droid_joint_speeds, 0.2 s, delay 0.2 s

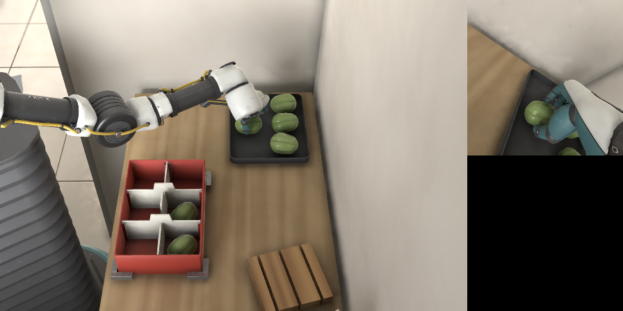R joints 50 2 42 36 -64 -59, 666 -156 41, 11 5 -99, 64 76 11, 29, tips 15 16 124, 15 76 125, 6 44 65, -10 41 58, -22 40 53. Torso joints 426. Base. Camera 62 -1088 1140, 34 57 -74, 86 -52 0

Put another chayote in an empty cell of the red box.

[-0.04, 0.00, 0.15, -0.03, -0.09, 0.07, 0.85, 0.000, 0.000, 0.000, 0.000, 0.000, 0.000, 0.000, 0.000, 0.000, 0.000, 0.000, 0.000, 0.000, 0.000, 0.000, 0.000, 0.000, 0.000, 0.00]
